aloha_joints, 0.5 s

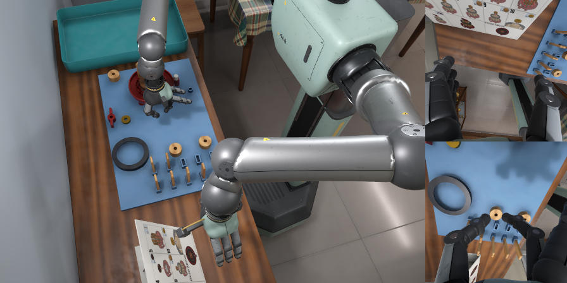R joints 102 26 -114 100 -71 10 -27, 513 -125 183, -4 0 -100, -98 -18 4, 18, tips 0 -18 145, 23 102 129, 0 17 147, -23 100 131. L joints -40 136 36 100 -70 31 -135, 532 359 347, 0 0 -100, 0 -100 0, 126, tips 0 76 145, 23 -74 147, 0 -74 147, -23 -74 147. Torso joints 804. Base. Camera 664 555 1183, -23 -44 -87, -91 40 4
[-0.697, 2.379, 0.635, 1.742, -1.220, 0.535, -2.354, 1.00, 0.000, 0.076, 0.145, 0.023, -0.074, 0.147, 0.000, -0.074, 0.147, -0.023, -0.074, 0.147, 1.785, 0.449, -1.987, 1.743, -1.236, 0.174, -0.474, 0.14, 0.000, -0.018, 0.145, 0.023, 0.102, 0.129, 0.000, 0.017, 0.147, -0.023, 0.100, 0.131, 0.804, 0.000, 0.000, 0.000]

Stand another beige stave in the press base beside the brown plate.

[-0.696, 2.379, 0.635, 1.743, -1.220, 0.535, -2.354, 1.00, 0.000, 0.076, 0.145, 0.023, -0.074, 0.147, 0.000, -0.074, 0.147, -0.023, -0.074, 0.147, 1.703, 0.108, -2.001, 1.351, -1.210, 0.332, -0.244, 0.16, 0.000, -0.019, 0.145, 0.023, 0.101, 0.130, 0.000, 0.018, 0.147, -0.023, 0.103, 0.129, 0.804, 0.000, 0.000, 0.000]
